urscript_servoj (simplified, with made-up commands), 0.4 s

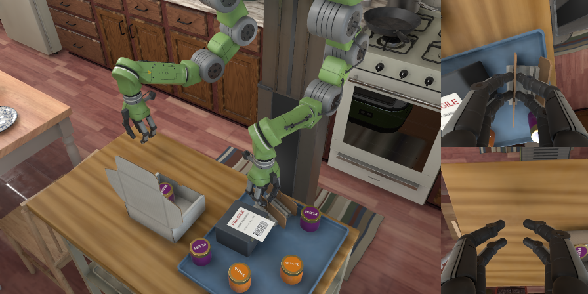R joints 16 -27 71 70 117 151 11, 426 -298 123, 0 0 -100, 0 100 0, 30, tips 18 -23 146, 18 23 146, -18 23 147, -18 -23 147. L joints -5 -41 68 78 130 134 118, 382 173 64, -1 0 -100, -96 29 1, 2, tips 18 9 146, 18 -8 147, -18 -9 147, -18 9 147. Torso joints 824. Base. Camera 1086 593 1004, -58 -47 -67, -60 80 -4
right: servoj([0.2822, -0.4783, 1.2449, 1.2222, 2.0495, 2.6316, 0.1957])
right: rq_move(195)
right: set_thumb([0.018, -0.023, 0.146])
right: set_index([0.018, 0.023, 0.146])
right: set_middle([-0.018, 0.023, 0.147])
right: set_ring([-0.018, -0.023, 0.147])
left: servoj([-0.0813, -0.7130, 1.1903, 1.3631, 2.2723, 2.3386, 2.0582])
left: rq_move(252)
left: set_thumb([0.018, 0.009, 0.146])
left: set_index([0.018, -0.008, 0.147])
left: set_middle([-0.018, -0.009, 0.147])
left: set_ring([-0.018, 0.009, 0.147])
set_torso([0.824])
set_base([0.000, 0.000, 0.0000])

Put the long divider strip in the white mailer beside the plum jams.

right: rq_move(194)
right: set_middle([-0.018, 0.023, 0.146])
right: set_ring([-0.018, -0.023, 0.146])
left: servoj([-0.0813, -0.7179, 1.1933, 1.3691, 2.2726, 2.3412, 2.0563])
left: rq_move(255)
left: set_thumb([0.018, -0.001, 0.142])
left: set_index([0.018, 0.008, 0.140])
left: set_middle([-0.018, 0.008, 0.140])
left: set_ring([-0.018, -0.006, 0.139])
